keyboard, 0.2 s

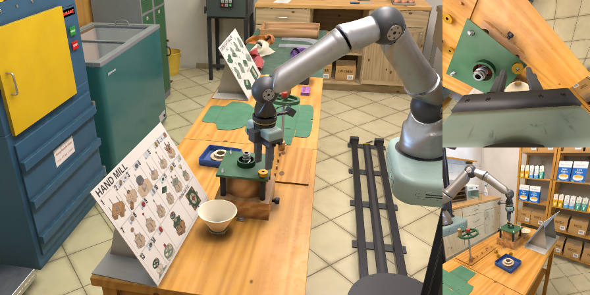R 110 659 1182, -1 100 0, 52 0 -85, 42. Base. Camera 851, -1 46 89, 100 2 0

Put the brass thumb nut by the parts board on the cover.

> r16 w19 q9
